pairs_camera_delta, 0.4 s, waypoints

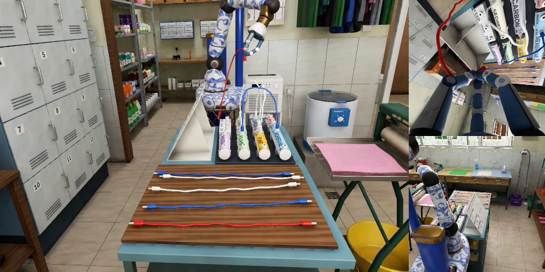R 203 -406 1356, -48 87 9, 48 35 -80, 0, tips 0 -8 148, 5 3 146, -7 6 148. Base. Camera 1345, -4 -93 -37

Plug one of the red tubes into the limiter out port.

position x=+124 y=-1 z=+9 rotation rx=+7.1 ry=+3.1 rz=-1.3 thumb thumb_x=+0 thumb_y=+8 thumb_z=-5 index index_x=-8 index_y=-4 index_z=-4 middle middle_x=+10 middle_y=-8 middle_z=-6
